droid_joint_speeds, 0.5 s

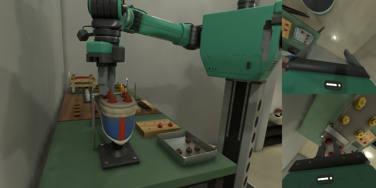R joints 97 16 -103 62 -79 83 110, 741 -100 194, 0 0 -100, -91 -42 0, 25. L joints 116 57 -102 121 107 -91 63, 474 253 295, -1 0 -100, 0 100 0, 110. Torso joints 636. Camera 1001 299 286, -68 -70 -21, -72 69 4

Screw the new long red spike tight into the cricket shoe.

[-0.06, 0.02, 0.11, 0.01, -0.09, 0.05, -2.23, 0.77, 0.00, 0.00, 0.00, 0.00, 0.00, 0.00, 0.00, 0.00, 0.000]
